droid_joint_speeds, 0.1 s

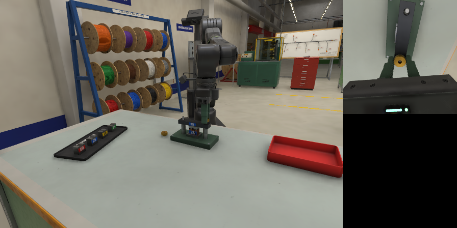R joints 7 33 68 0 80 -71, 585 -131 1020, 0 -1 -100, -90 43 0, 27. Torso joints 391. Base. Camera 1241 -297 1257, -95 6 -30, 8 100 -5

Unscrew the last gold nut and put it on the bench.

[0.02, -0.04, 0.06, 0.04, -0.11, -2.26, 1.00, 0.000, 0.000, 0.000, 0.00]
